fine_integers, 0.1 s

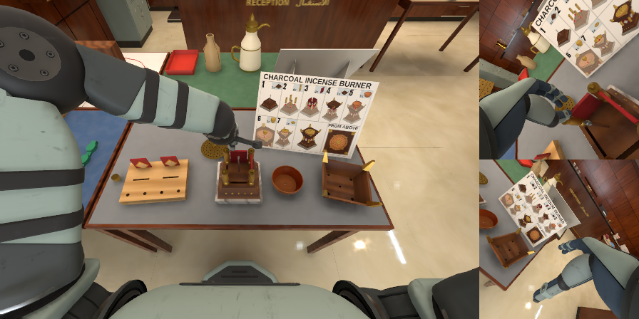R 305 -474 417, 0 0 -100, 100 0 0, 81, tips 13 -11 103, 20 89 104, 5 90 105, -9 34 55. L 509 19 182, 0 -2 -100, -100 5 0, 13, tips 12 -26 104, 20 -52 105, 5 -52 105, -8 -34 54. Base. Head 0 55. Camera 125 -3 656, 57 0 -82, 0 -100 0
30466,-47415,41728,-22187,-22185,-21,8060,1261,-1061,10321,1968,8892,10430,539,8961,10529,-858,3382,5539,50888,1892,18160,21596,-22696,216,1338,1210,-2623,10380,1998,-5222,10516,474,-5220,10498,-814,-3391,5387,0,0,0,20,9658

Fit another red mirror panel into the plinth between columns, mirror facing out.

30433,-47247,41808,-22204,-22201,10,8060,1251,-1032,10330,1975,8897,10428,546,8962,10529,-860,3382,5529,51354,7835,18566,21991,-22416,202,1888,1254,-2376,10381,1993,-5456,10515,549,-5458,10489,-816,-3353,5559,2,10,0,-2,9654
